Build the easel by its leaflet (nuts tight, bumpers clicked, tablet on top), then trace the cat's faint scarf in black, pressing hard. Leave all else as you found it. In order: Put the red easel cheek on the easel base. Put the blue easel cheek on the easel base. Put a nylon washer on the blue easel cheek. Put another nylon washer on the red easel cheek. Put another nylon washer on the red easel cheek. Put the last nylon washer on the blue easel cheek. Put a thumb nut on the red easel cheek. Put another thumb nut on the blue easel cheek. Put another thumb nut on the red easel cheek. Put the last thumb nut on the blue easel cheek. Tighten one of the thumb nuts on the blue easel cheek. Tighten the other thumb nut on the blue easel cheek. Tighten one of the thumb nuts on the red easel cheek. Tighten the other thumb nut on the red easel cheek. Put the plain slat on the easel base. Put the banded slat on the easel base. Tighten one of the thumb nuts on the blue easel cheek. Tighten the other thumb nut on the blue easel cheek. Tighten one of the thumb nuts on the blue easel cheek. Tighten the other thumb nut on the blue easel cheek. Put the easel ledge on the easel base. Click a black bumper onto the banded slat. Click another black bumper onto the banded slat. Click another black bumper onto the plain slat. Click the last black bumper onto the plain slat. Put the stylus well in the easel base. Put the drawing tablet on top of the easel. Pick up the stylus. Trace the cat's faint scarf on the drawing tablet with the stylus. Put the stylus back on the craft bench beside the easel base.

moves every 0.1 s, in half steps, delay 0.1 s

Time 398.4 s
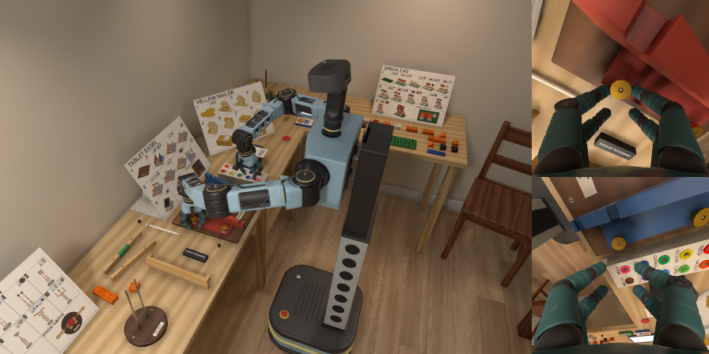C539 R489774591516597520422500563036t519474631i519526631m481526631r481474631e531707637 L431793530500600500598500520024t519520632i519480632m481480631r481519631e469706471

L500498502500502502500i500501499m500505500r500495500
Lm500505500r500495500
L500500500500504500500t500500499i500500499m500505500r500495500
L502498500m500505500r500495500
L502498500500504500500m500505500r500495500
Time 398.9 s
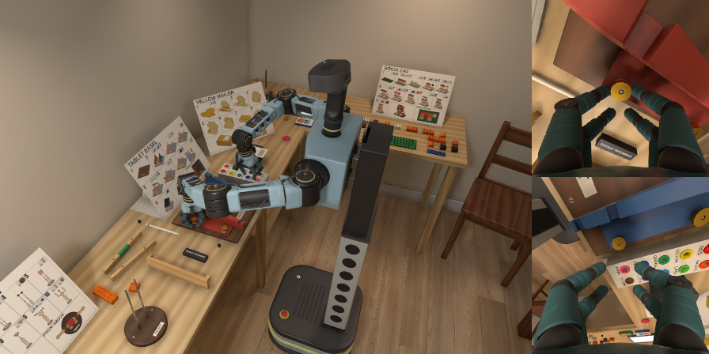C539 R489774591516597520422500563036t519474631i519526631m481526631r481474631e531707637 L431793530500600500598500519025t519521631i519480631m481487631r481512631e469706471

Lm500505500r500495500
Lm500505500r500495500
L502498498500504500500m500505500r500495500
L500498498500516500500t500494498i500509497m500508496r500493496
L496500498500530500500t500483494i500526489m500523486r500477486
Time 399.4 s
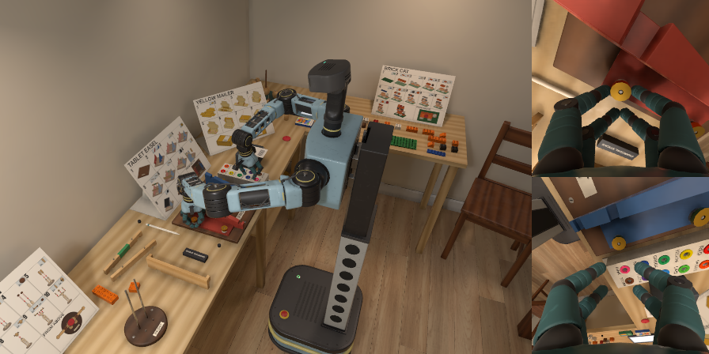C539 R489774591516597520422500563036t519474631i519526631m481526631r481474631e531707637 L431793530500600500599500516025t519521631i519480631m481493631r481507631e469706471

L494500499500540500500t500473487i500539476m500535472r500465472
L494498499500544500500t500471484i500541472m500537468r500463468
L496498502500544500500t500471484i500541472m500537468e499498512
L496498504500546500500m500537469
L495498506500546500500t500472486
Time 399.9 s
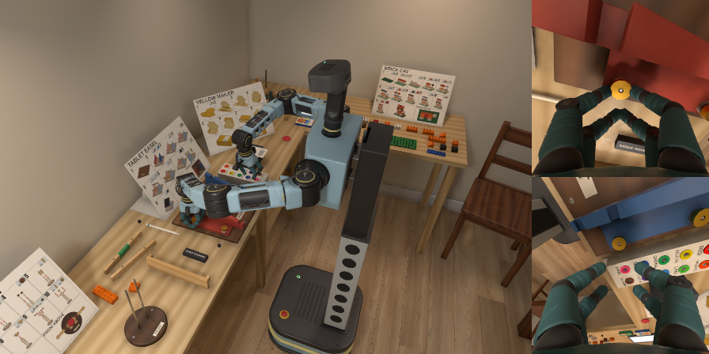C539 R489774591516597520422500563036t519474631i519526631m481526631r481474631e531707637 L429793530500600500599500484019t519518629i519483630m481495630r481504629e469706472

L496498504500546500500t500474487i500538475m500535472r500466472
L496498504500544500500i500539474m500535471r500465471
L496498504500544500500t499472486i500541472m500537469r500463469
L496498504500546500500
L496498504500546500500
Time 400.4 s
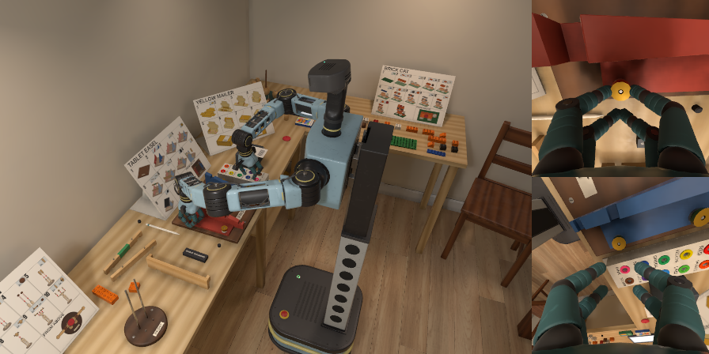C539 R489774591516597520422500563036t519474631i519526631m481526631r481474631e531707637 L428793531500600500589500454019t520518629i519483630m481495630r481504630e468707473

L495498506500546500500
L495498506500546502500
L497498506500546502500
L498498504500544500500e499496514
L498498504500530500500
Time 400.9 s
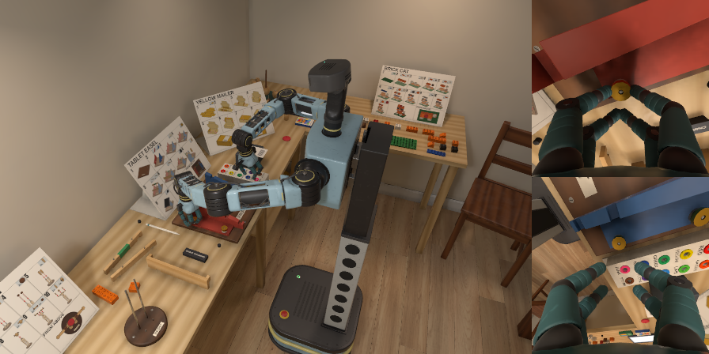C539 R489774591516597520422500563036t519474631i519526631m481526631r481474631e531707637 L427793532500600500569500428019t520518630i519483630m481495630r481504630e469708475

L500498502500518500500
hold
hold
hold
L502498498500498500500t499478490i501533481m500530478r500470478
L502498498500496500500t499492497i500512495m500511494r500489494
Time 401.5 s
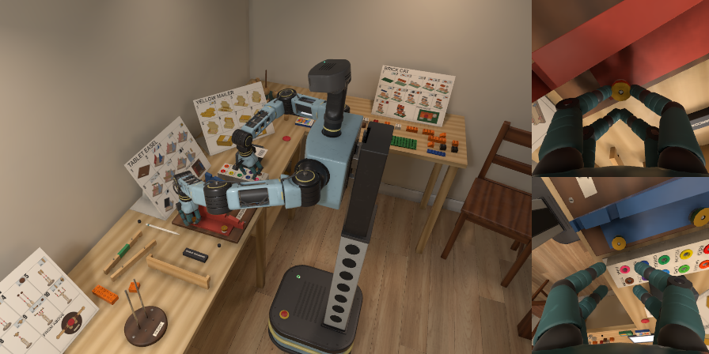C539 R489774591516597520422500563036t519474631i519526631m481526631r481474631e531707637 L426793532500600500564500423019t520518630i519483630m481495630r481504630e468707475

L502498498500496500500t500501500i500499500m500499500r500501500
L502498498500496500500t500503500i500497500m500497500r500503500
L502498498500496500500t500505500i500495500m500495500r500505500
L502498498500494500500t499508500i500492500m500484500r500516500
L504498498500494500500t499508501i500494501m500485501r500516501
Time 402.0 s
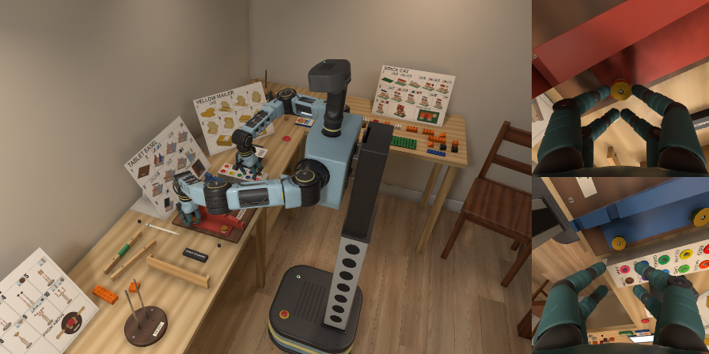C539 R489774591516597520422500563036t519474631i519526631m481526631r481474631e531707637 L426793532500600500567500426028t520523630i519478630m481490630r481509630e468707475

L504498498500490500500t499502501i500498501m500488501
L506498497500468500500t499497501
L509498495500442500500m500497500r500503500
L513498493500422500500i500501500
L515498493500416500500
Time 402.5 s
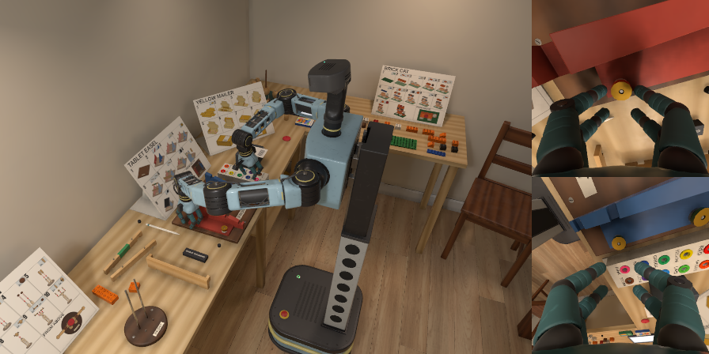C539 R489774591516597520422500563036t519474631i519526631m481526631r481474631e531707637 L427793531500600500582500442034t519525631i519475631m481476631r481524631e468707474

L517498494500414500500
L517500496500414500500e501494494
L516500498500414502500
L516498500500418502500
L512498499500442500500
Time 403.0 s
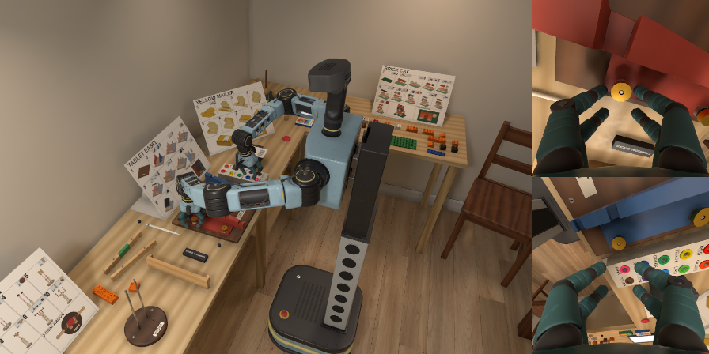C539 R489774591516597520422500563036t519474631i519526631m481526631r481474631e531707637 L430793531500600500600500502033t519525631i519475631m481476631r481524631e468706472

L508498499500468500500
hold
hold
hold
L502498500500502500500t500495500i500506500m500505500r500496500
hold
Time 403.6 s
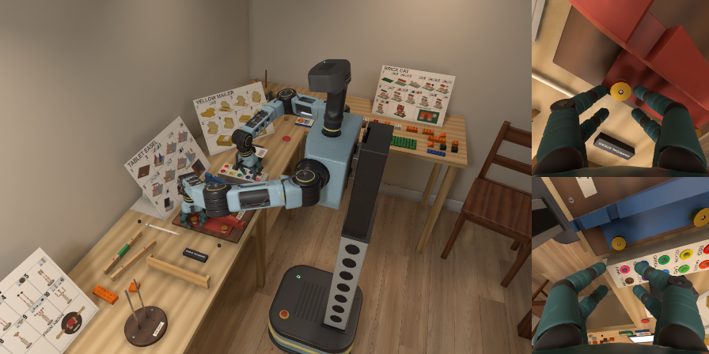C539 R489774591516597520422500563036t519474631i519526631m481526631r481474631e531707637 L431793530500600499598500522031t519524631i519476631m481476631r481524631e469706471

L500498500500504500500t500495500i500506500r500496500
Li500506500m500505500r500496500
Lt500500499i500501500m500505500r500496500
L502500500500502500500r500496500
L502500500500504500500m500505500r500496500
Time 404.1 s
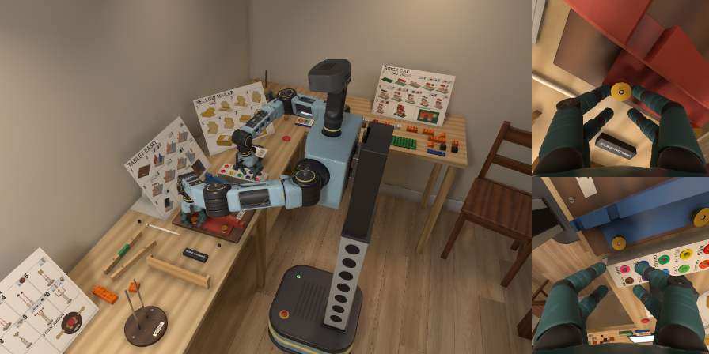C539 R489774591516597520422500563036t519474631i519526631m481526631r481474631e531707637 L431793530500600499598500520025t519522631i519480632m481484631r481518631e469706472

Lt500500501m500505500r500496500
Lt500501500r500496500
L502498498500502500500m500505500r500496500
L502498498500504500500m500505500r500496500
L502498498500506500500m500505500r500496500
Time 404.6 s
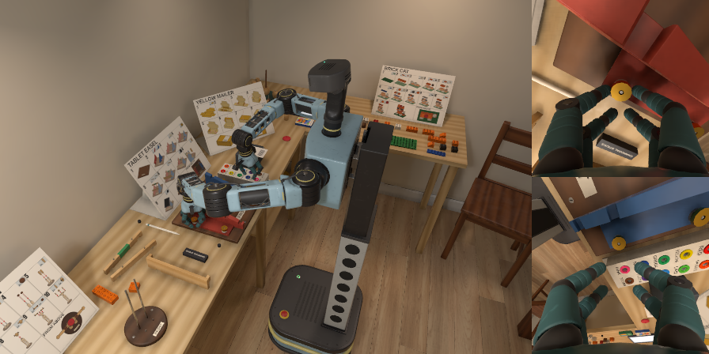C539 R489774591516597520422500563036t519474631i519526631m481526631r481474631e531707637 L431793530500600499598500517026t519523631i519480632m481490631r481512631e469706471

L500498500500518500500m500505500r500496500
L498498500500530500500t500501500m500504500r500496500
L496498500500540500500r500496500
L494498499500542500500r500496500
L494498501500544500500t500495499i500510497m500509496r500492497e499498512
